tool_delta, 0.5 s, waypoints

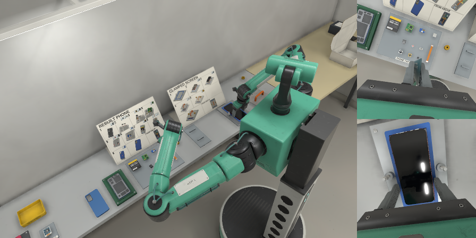R 288 1323 1338, -9 99 13, 81 0 58, 80. L -175 1121 924, -29 91 29, 71 0 71, 11. Base. Camera 1357, -7 71 70, 100 9 0

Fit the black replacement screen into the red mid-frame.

R504500488500500500497 L500500500500500500498 B500500500
